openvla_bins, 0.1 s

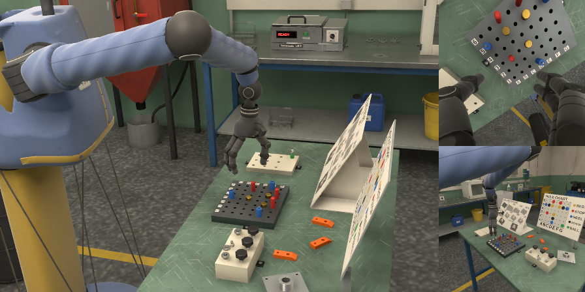R 96 60 1843, -2 93 38, -86 18 -48, 103, tips 0 -68 177, 15 59 178, -15 57 178. Base. Camera 945, -6 -91 -42

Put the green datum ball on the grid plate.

135 125 136 129 129 126 143 128 130 128 128 125 128 128 125 126 128 128 128
